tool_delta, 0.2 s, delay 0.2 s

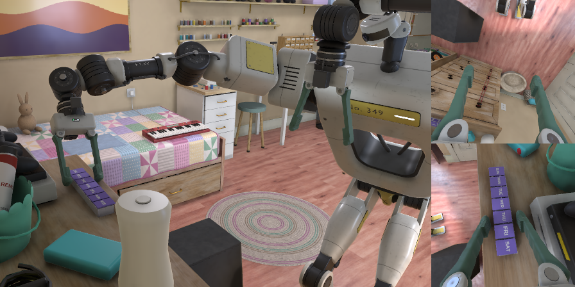R -303 416 823, 30 76 -58, -80 -14 -59, 58. L 260 291 853, 0 100 0, 76 0 -64, 124. Camera 443, 1 36 93, 100 -4 0

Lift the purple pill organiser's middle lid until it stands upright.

R499500501500500500451 L500500500
